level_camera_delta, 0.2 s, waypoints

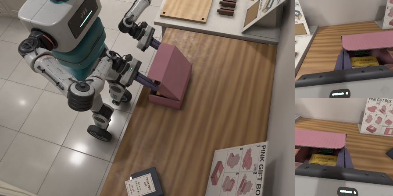R -63 985 602, 77 58 -29, -37 3 -93, 2. L 9 986 810, 78 58 -25, -29 -3 -96, 2. Base. Camera 1133, -9 87 48, 99 10 0

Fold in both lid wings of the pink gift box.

R498503502500500498498 L498503501499500498498 B500500500
